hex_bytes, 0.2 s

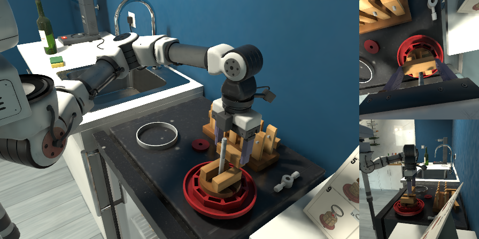R 127 420 521, 0 100 0, 58 0 -82, 79. Base. Camera 568, 0 54 84, 100 0 0

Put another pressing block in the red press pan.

803808809800800800621800800800
